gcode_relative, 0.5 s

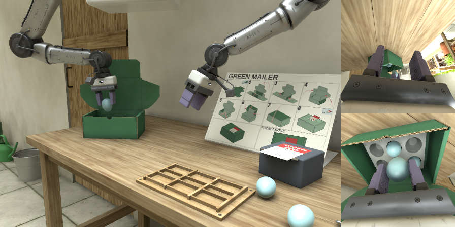R -31 -147 146, -1 10 -100, 14 -99 -10, 42. L 107 225 170, 3 -46 -89, 85 -45 26, 52. Base. Camera 938 347 291, -96 -22 -18, -22 97 0

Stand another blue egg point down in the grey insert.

T1 G91 G1 X2.3 Y-28.4 Z-28.3 A-4.4 B-0.5 C0.0 S36.9
T2 G91 G1 X110.0 Y82.9 Z-26.0 A11.6 B-6.7 C-29.1 S51.7
